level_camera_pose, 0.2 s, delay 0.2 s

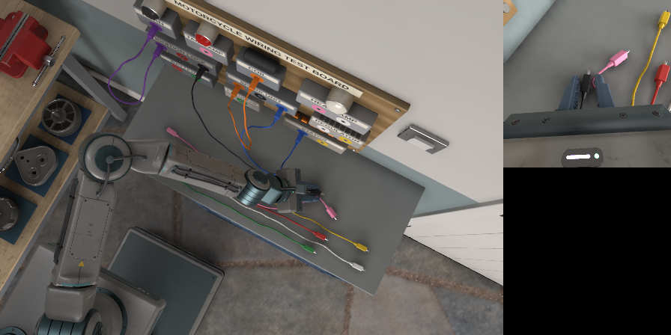R 172 1314 138, 75 66 2, 3 -1 -100, 23. Base. Camera 1335, 0 99 16, 100 0 0
R543829285575566502503499400023 B500500500

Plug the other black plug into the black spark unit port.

R542829286575566502504499400002
